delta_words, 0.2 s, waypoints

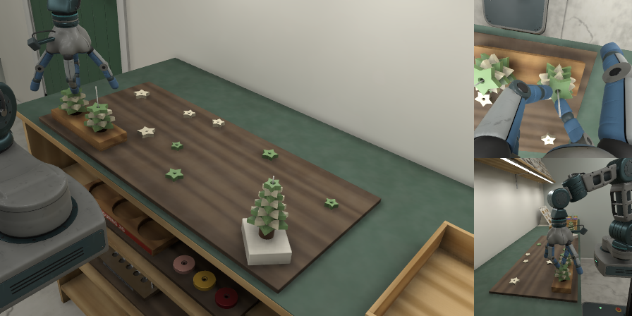R -390 520 1107, 0 100 0, -20 0 98, 12, tips 0 -14 157, 99 0 155, 0 17 158, -99 0 155. Base. Camera 639, 3 54 84, 100 -6 0

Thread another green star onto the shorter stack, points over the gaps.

R right 0 open 4t500494499i521500487m500502498r480500487 B500500500
